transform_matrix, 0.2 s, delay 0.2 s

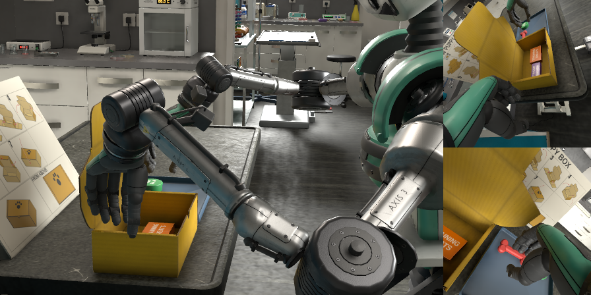R 522 -171 108, 1 1 -100, 100 4 1, 31, tips 15 24 124, 21 70 126, 4 70 125, -12 71 122, -27 72 109. L 486 225 135, 0 1 -100, -48 88 1, 41, tips 15 -19 125, 21 -75 125, 4 -75 126, -12 -76 121, -28 -78 109. Base. Camera 238 1121 484, 12 -96 -25, -99 -13 2
right matrix: -0.043 0.999 0.006 0.522 0.999 0.043 0.011 -0.171 0.011 0.007 -1.000 0.108; gripper: 0.031; thumb: 0.015 0.024 0.124; index: 0.021 0.070 0.126; middle: 0.004 0.070 0.125; ring: -0.012 0.071 0.122; little: -0.027 0.072 0.109
left matrix: -0.878 -0.479 0.001 0.486 -0.479 0.878 0.010 0.225 -0.005 0.008 -1.000 0.135; gripper: 0.041; thumb: 0.015 -0.019 0.125; index: 0.021 -0.075 0.125; middle: 0.004 -0.075 0.126; ring: -0.012 -0.076 0.121; little: -0.028 -0.078 0.109
base: 0.000 0.000 0.000

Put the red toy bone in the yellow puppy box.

right matrix: -0.077 0.997 0.004 0.578 0.997 0.077 0.011 -0.196 0.011 0.005 -1.000 0.101; index: 0.021 0.070 0.125; little: -0.027 0.072 0.110
left matrix: -0.878 -0.478 -0.001 0.487 -0.478 0.878 0.010 0.226 -0.004 0.009 -1.000 0.134; gripper: 0.042
